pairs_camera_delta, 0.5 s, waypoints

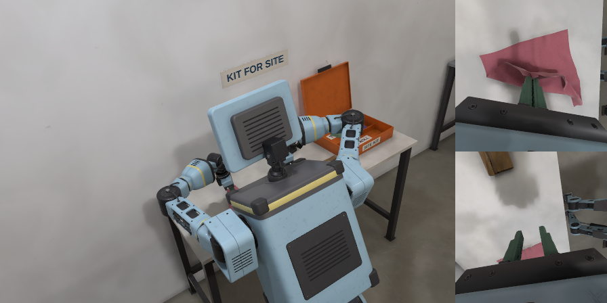R 268 99 1693, 13 82 56, 44 46 -78, 33. L 29 195 1717, 37 73 57, 18 54 -82, 2. Base. Camera 1213, -13 -82 -56

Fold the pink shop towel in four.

R: position x=-20 y=+5 z=-8 rotation rx=+0.0 ry=+0.0 rz=+0.0 | L: position x=-68 y=+2 z=-11 rotation rx=+2.7 ry=+11.5 rz=-11.2 grip=-2 | base forward=+0 left=+0 turn_left=+0.0
